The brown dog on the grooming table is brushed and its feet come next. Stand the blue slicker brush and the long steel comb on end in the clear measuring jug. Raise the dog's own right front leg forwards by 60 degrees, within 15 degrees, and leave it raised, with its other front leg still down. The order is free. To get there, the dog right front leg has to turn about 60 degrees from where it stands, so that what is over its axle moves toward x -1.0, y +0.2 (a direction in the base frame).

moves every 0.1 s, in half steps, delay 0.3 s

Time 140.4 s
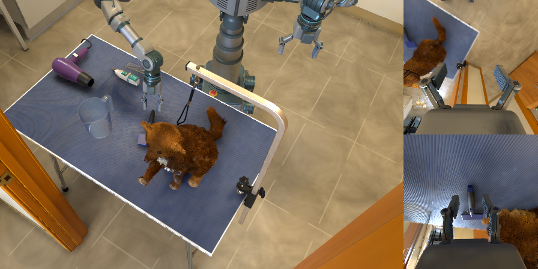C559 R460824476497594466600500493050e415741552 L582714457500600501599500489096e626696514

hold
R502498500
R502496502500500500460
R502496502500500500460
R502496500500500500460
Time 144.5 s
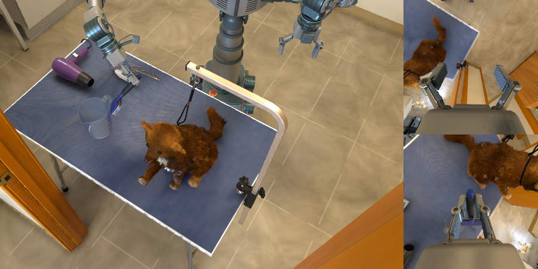C559 R447764467554578469511457411018e410732565 L582714457500600501599500489096e627696514

R459470483507528478500
R459474483507528478500
R457476483507528478500
R455480481507526478500
R453484481508526476500
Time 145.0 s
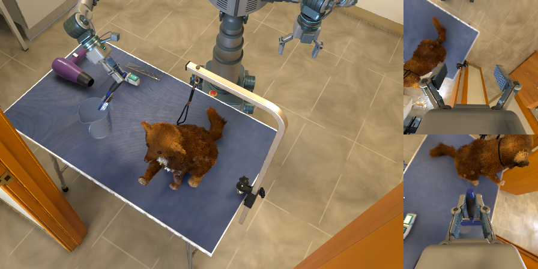C559 R434755462562567459475467409018e410732564 L582714457500600501599500489096e627696514

R453488481508528476500
R453490481509528479500
R453492481507528478500
R453496481507528478500
R455500481507526478500
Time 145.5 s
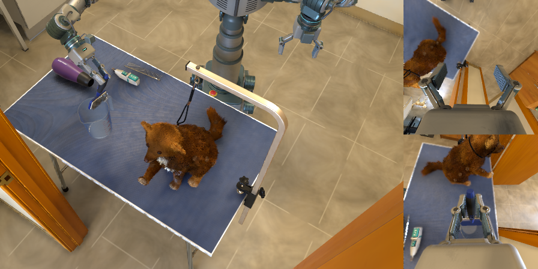C559 R422752456564557449449482416018e411733561 L582714457500600501599500489096e627696514

R461500483507524482500
R476500492505516490500
R496496500
hold
hold
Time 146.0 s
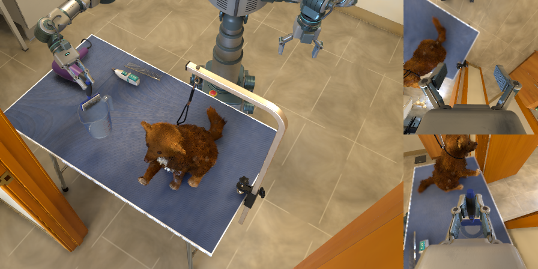C559 R409752451561549438429500429018e413735556 L582714457500600501599500489096e627696514

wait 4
R506496504
hold
hold
hold
R506520502
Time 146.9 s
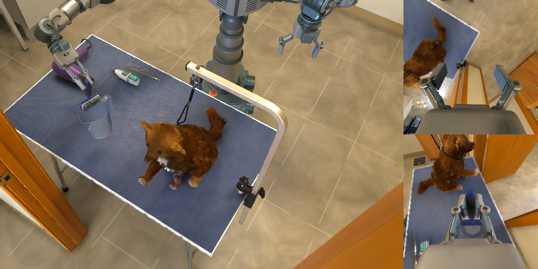C559 R409752451561549438428500430018e413735556 L582714457500600501599500489096e627696514

R510548501e498516494
R510568499498500498500e499524492
R508578501
R508582501
R506578502
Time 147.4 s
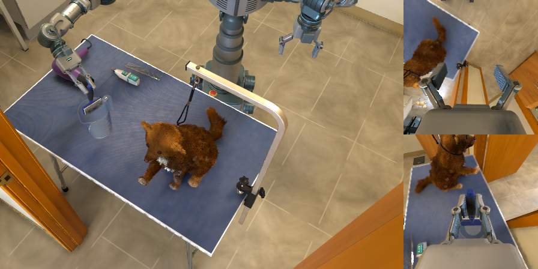C559 R410760450561549438429500430018e413737557 L582714457500600501599500489096e627696514

R506572504
R504562504
R504552502
R502542502
R502532504
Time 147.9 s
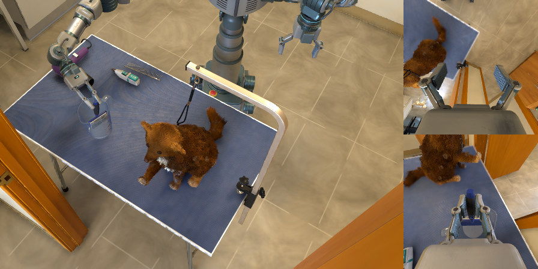C559 R411782450561548437428500430018e412745557 L582714457500600501599500489096e627696514

R504522504
R504510504
hold
hold
R502498502
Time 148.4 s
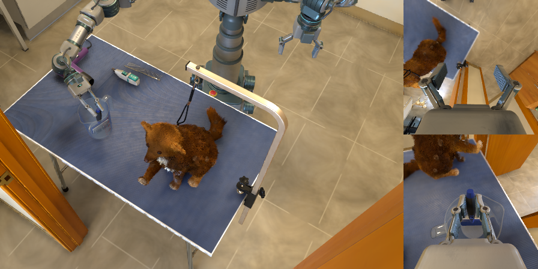C559 R411794450561548437428500430018e413751556 L582714457500600501599500489096e627696514

R502502502500500500540
R504504502500500500540
R504504502500500502540
R504496502500500502532
R504494504500500500500
hold
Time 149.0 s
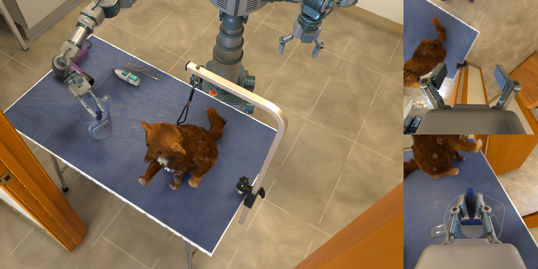C559 R411794450561548437428500430028e413751555 L582714457500600501599500489096e627696514

R502496502
hold
hold
hold
R489482519
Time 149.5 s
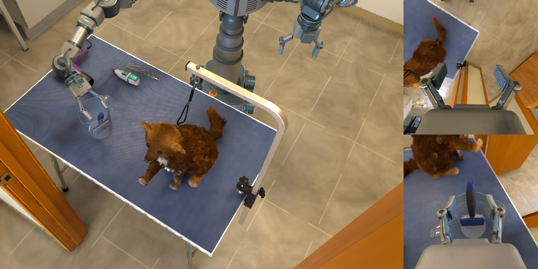C559 R411795450561548437428500430060e413751555 L582714457500600501599500489096e627696514

R475470538
R474464558
R485464571500498502500
R511478571507496513500e477476571
R540494563517494521500e484472563
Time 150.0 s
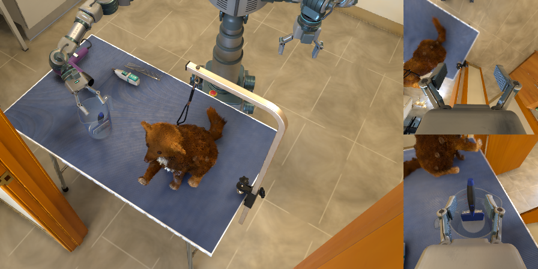C559 R407791455561548437428500430060e412750559 L582714457500600501599500489096e627696514

R559506550520494527500
R563514540522494530500
R566516537522492530500
R566516535522492528500
R566516535522494528500
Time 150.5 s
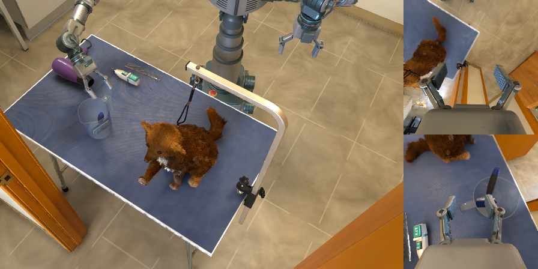C559 R415789471553565446431496428060e406744578 L582714457500600501599500489096e627696514

R564516534522494530497
R564514536522492530497
R564516538522492530500
R561516540520494529500
R559516542520494527500e507484462
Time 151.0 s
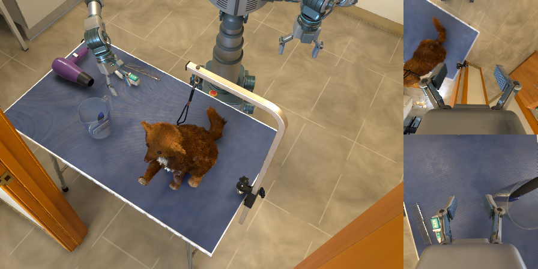C559 R432795481535587464437493423057e405742581 L582714457500600501599500489096e627696514

R557516546522494528500e511480457
R555516546522494530500e513480451 Le492500495
R555518550522494530497e518482447
R553518550522494528500
R551516552520494527500
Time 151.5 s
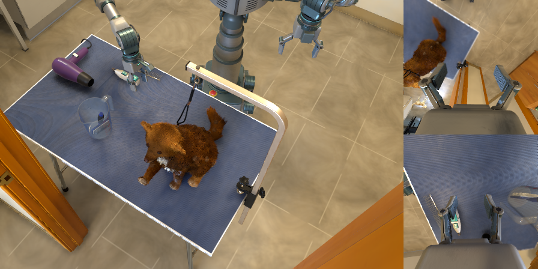C559 R450801493507599487445493417057e407738571 L582714457500600501599500489096e627695514

R550516556520494527500
R548518555522494530500
R548518553522494530500
R549516551522494528500e556488416
R547514551520494525500e560490418
